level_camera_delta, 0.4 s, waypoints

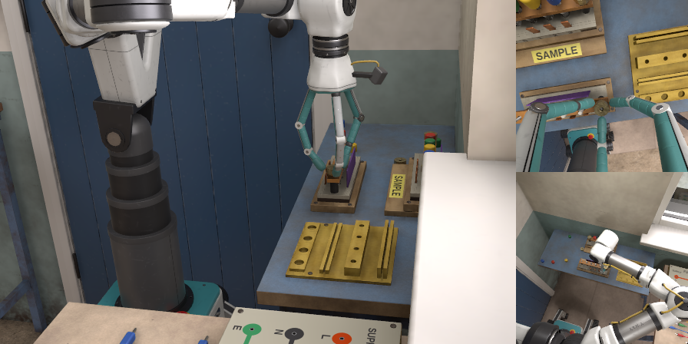R 101 488 1099, 0 100 0, -81 0 -59, 28, tips 0 -20 199, 18 10 199, -18 10 199. Base. Camera 569, -3 41 91, 100 7 0

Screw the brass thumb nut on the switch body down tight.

R500500500500500500492t500504500i496498500m504498500 B500500500
